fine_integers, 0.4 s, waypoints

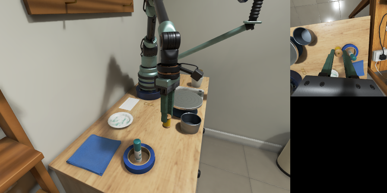R 408 225 968, 7 4 -100, 97 -24 6, 27. Camera 795 317 1268, -79 -35 -50, -39 92 -2
40796,22467,96809,24554,19345,1248,2695

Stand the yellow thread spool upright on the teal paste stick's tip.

47279,16411,96268,26042,17162,1252,2411
